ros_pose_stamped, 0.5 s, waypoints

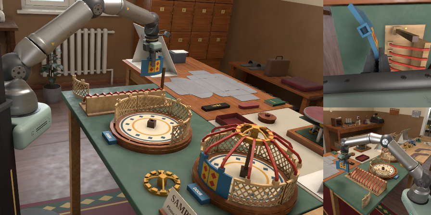R 601 -400 155, 9 -9 -99, -72 -69 0, 6. Base. Camera -963 -712 596, 91 14 -39, 19 -98 10
pose: {position: {x: 0.6007, y: -0.4000, z: 0.1545}, orientation: {x: 0.918, y: -0.390, z: 0.060, w: 0.026}}
gripper: {position: 0.0058}
base: {forward: 0.0000, left: 0.0000, turn_left: 0.000}

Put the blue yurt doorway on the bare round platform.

pose: {position: {x: 0.4764, y: -0.3953, z: 0.2439}, orientation: {x: 0.774, y: -0.630, z: 0.055, w: 0.042}}
gripper: {position: 0.0000}
